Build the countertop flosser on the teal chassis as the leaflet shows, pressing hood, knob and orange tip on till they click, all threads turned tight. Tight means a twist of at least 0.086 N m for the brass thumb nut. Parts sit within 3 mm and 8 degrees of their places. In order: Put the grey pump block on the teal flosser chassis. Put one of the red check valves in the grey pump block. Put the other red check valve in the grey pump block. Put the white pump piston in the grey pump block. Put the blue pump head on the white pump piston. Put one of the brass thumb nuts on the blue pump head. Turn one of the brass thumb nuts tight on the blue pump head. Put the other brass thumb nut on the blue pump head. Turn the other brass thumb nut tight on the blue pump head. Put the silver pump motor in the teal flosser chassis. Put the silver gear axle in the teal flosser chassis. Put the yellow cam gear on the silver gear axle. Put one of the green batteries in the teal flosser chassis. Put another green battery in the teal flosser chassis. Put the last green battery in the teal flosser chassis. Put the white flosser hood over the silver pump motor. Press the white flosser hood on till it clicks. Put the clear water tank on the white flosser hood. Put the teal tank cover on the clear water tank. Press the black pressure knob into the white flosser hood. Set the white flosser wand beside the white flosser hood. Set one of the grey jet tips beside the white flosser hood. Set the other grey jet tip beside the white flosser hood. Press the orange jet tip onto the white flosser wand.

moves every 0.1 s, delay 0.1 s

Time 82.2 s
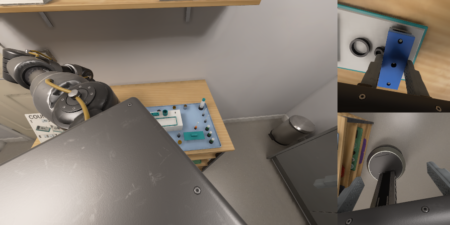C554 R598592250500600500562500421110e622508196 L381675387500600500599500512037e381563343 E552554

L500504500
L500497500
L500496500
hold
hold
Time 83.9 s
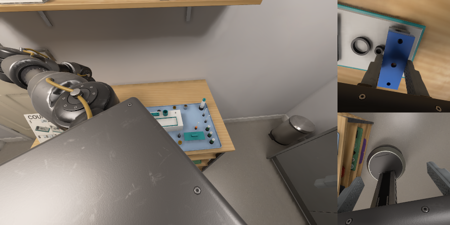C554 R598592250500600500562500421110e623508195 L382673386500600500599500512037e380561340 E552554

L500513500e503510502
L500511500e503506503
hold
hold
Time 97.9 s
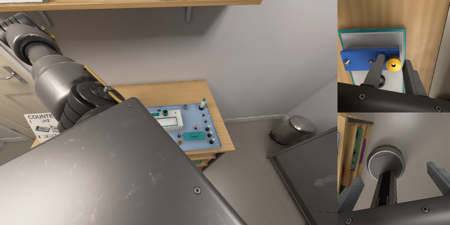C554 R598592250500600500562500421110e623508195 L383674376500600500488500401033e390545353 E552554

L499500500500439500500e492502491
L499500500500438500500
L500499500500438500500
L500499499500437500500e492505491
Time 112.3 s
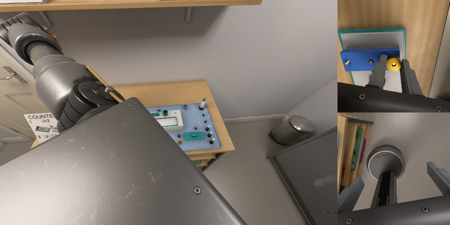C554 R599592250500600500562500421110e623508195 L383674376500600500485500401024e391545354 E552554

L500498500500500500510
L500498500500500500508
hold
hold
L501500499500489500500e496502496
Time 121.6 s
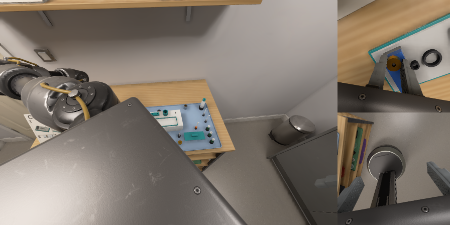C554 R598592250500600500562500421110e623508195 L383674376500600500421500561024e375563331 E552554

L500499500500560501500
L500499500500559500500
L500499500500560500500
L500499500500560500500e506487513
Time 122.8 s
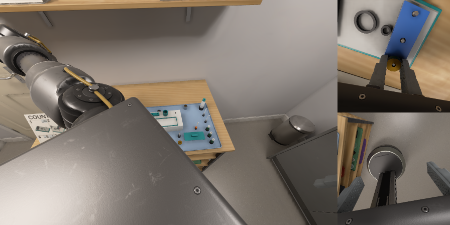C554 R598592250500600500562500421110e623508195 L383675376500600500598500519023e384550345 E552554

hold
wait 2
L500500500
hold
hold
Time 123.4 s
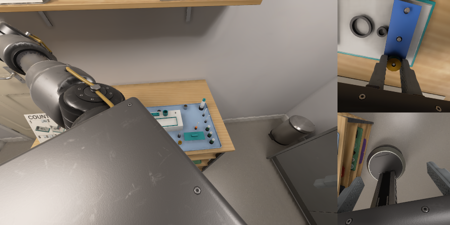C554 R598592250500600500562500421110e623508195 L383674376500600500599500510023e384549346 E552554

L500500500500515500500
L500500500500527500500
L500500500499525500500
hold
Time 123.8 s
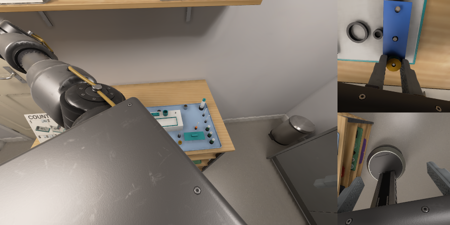C554 R599592250500600500562500421110e623508195 L383675376500600500599500490025e385549347 E552554

L500500500500504500500
hold
hold
L500500499500500500500
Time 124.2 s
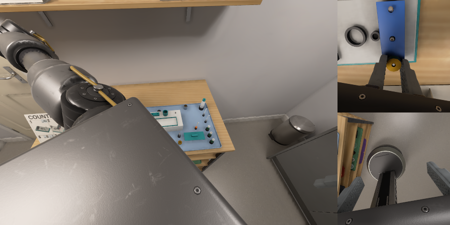C554 R599592250500600500562500421110e623508195 L383675376500600500599500484024e385548348 E552554

L500500499500500500512
hold
hold
hold
hold
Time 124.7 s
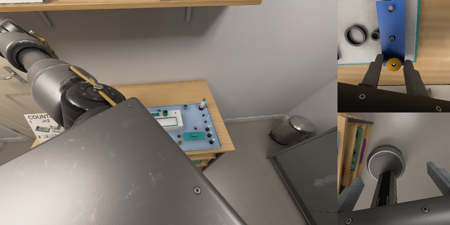C554 R598592250500600500562500421110e623508195 L383675376500600500599500484036e385548347 E552554

hold
L500495501
L500486500
L506479499500499500500
L518477497500497500500
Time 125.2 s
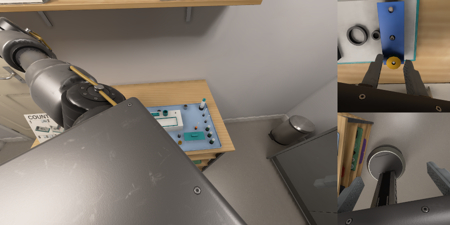C554 R598592250500600500562500421110e623508195 L383672376500600500599500484036e385547346 E552554

L533480495500493500500e495490491
L548485493500488500500e497496495
L557490491500484500500e500501500
L562494491500481500500e504507507
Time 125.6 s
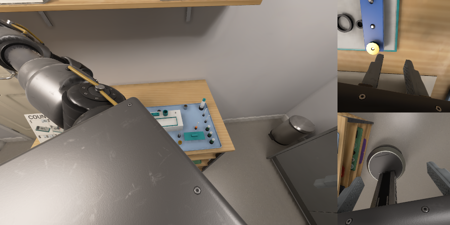C554 R599592250500600500562500421110e623508195 L397665374500600500600500495036e383543343 E552554

L563497490499480500500
L564497489499479500500
L563497487499479500500
L562497486500479500500
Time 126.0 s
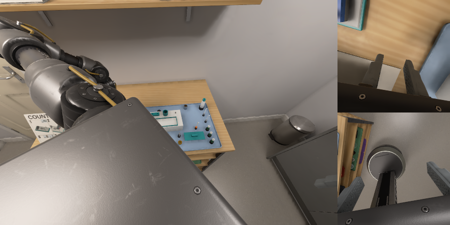C554 R599592250500600500562500421110e623508195 L420663370500600500598500521036e386546347 E552554

L562498483500480500500
L562498481500479500500
L560497479500479500500
L559497477500479499500
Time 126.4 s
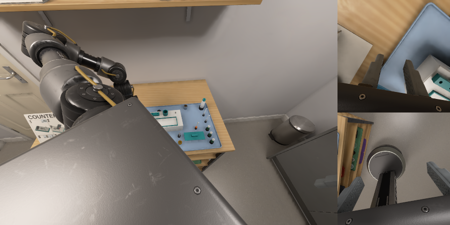C554 R598592250500600500562500421110e623508195 L444662364500600500589500547036e395552358 E552554

L558497475500479500500
L559498473500479500500
L559498472500479500500e565526535
L557498471499479500500
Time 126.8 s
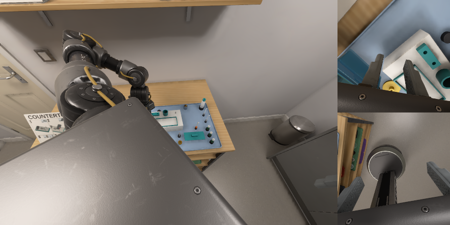C554 R599592250500600500562500421110e623508195 L466661354500600501573500568036e412562370 E552554

L556497470499479500500
L555498468499479500500e588514520
L556498467500479500500e598502517
L554498469500479500500e601491508
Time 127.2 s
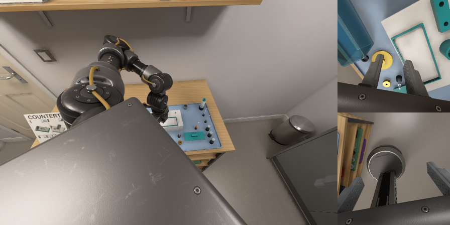C554 R599592250500600500562500421110e623508195 L487660342500600500552500585036e441570380 E552554

L551500471500480501500e592494500
L545505474500482501500e576502492
L537513478500485500500e556511489
L529520482500487499500
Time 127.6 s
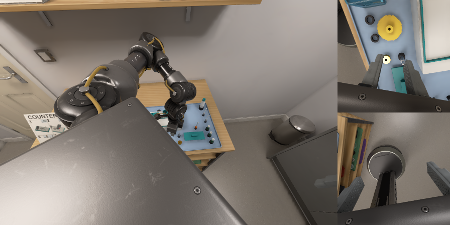C554 R598592250500600500562500421110e622508195 L505661332499600500530500596036e475569382 E552554

L521528487500490499500
L515535491499493500500
L509535495500496500500
L504529497
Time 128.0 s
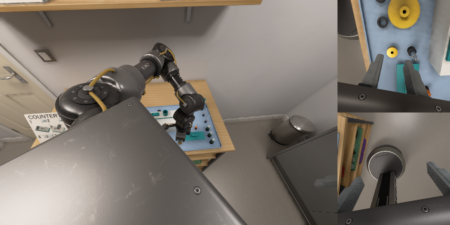C554 R598592250500600500562500421110e623508195 L513672327499600500518500598036e487577377 E552554

L501519499500499499500
hold
hold
L500500500
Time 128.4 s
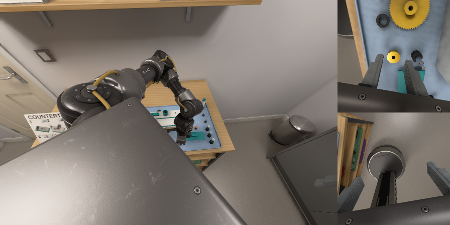C554 R598592250500600500562500421110e623508195 L514679327500600500516500599036e487583375 E552554

hold
L500501500
L500507500
L499514499
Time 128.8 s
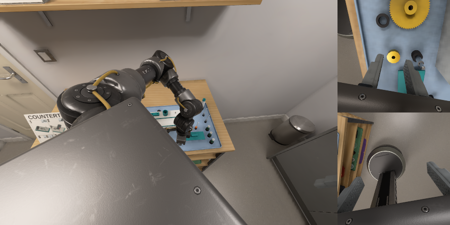C554 R598592250500600500562500421110e623508195 L514679327500600500516500599036e486584375 E552554

L499518499
L499515500
L500509500
hold
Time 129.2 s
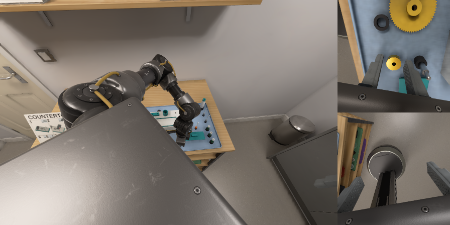C554 R598592250500600500562500421110e623508195 L514685327500600500516500599036e486587374 E552554

hold
L500500500500500500482
hold
hold
hold
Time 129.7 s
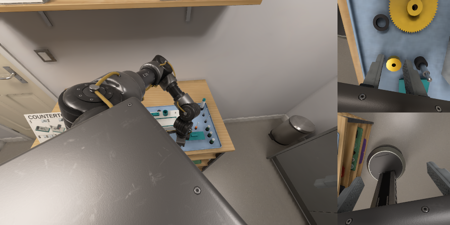C554 R598592250500600500562500421110e623508195 L514685327500600500516500599026e485588374 E552554

hold
hold
L500500500500500500492
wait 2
L500489500
L500476500e507482504
L500460500
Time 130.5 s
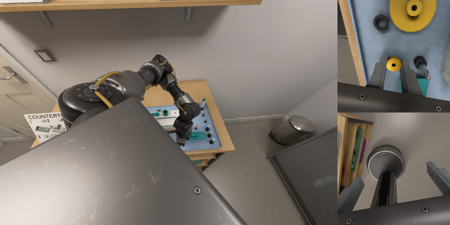C554 R598592250500600500562500421110e623508195 L514683327500600500516500599023e485588374 E552554

L499452501
L495451504500499501500
L491459508500497501500e498461509
L484468513500494501500e488463510
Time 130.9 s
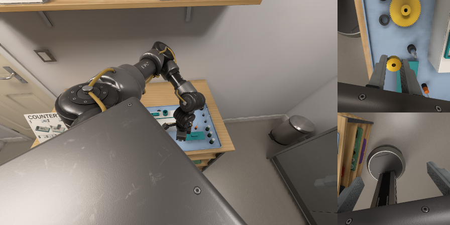C554 R598592250500600500562500421110e623508195 L513666328500600500515500599023e487576377 E552554

L479474518500492500500e474467512
L473482524500489500500e457478512
L468489528500485500500e444486511
L462496534500482500500e430491508
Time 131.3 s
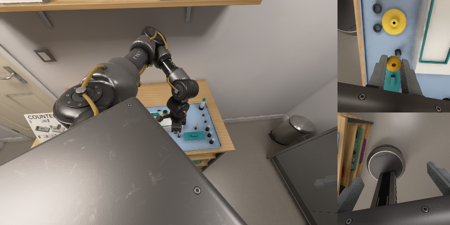C554 R598592250500600500562500421110e623508195 L505657335500600500504500600023e478564382 E552554

L457500537500480500500e419496503
L454502540500479500500
L454503540500478501500
L454503541500478500500
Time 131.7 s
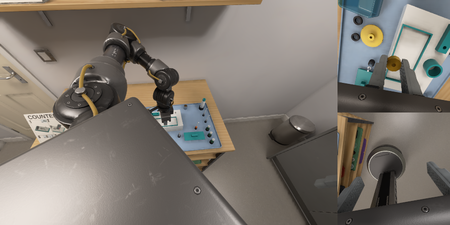C554 R598592250500600500562500421110e623508195 L489657349500600500478500598023e450561383 E552554

L454503540501478500500
L453503540501478500500
L453503538501478500500
L452503538500478500500
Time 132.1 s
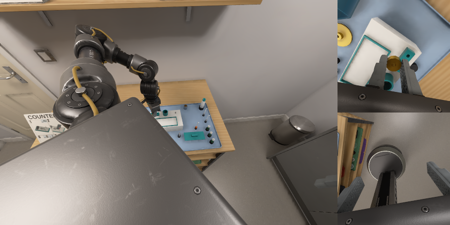C554 R599592250500600500562500421110e623508195 L472658364500600500451500587023e422560376 E552554

L451503537500478500500
L450503534500478500500
L448503533501478501500
L447503530501478501500
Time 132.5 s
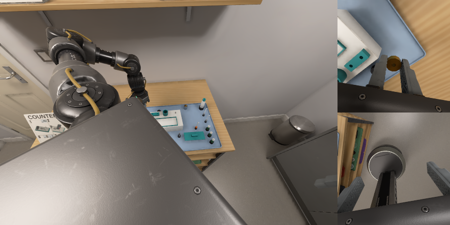C554 R598592250500600500562500421110e623508195 L453659378500600500428501569023e405558366 E552554

L446503528500478500500e475499477
L444504525500478500500e477500479
L443504522500478500500e479501479
L443504518501479501500
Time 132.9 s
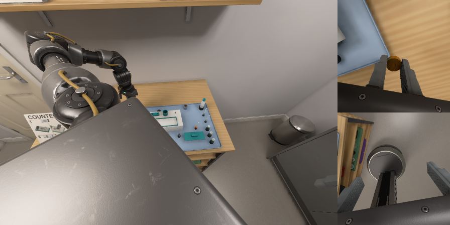C554 R598592250500600500562500421110e623508195 L432661388500600499411501546023e394557357 E552554

L442504513501479500500
L441504510501479500500
L440504507500478500500
L440504505500478501500
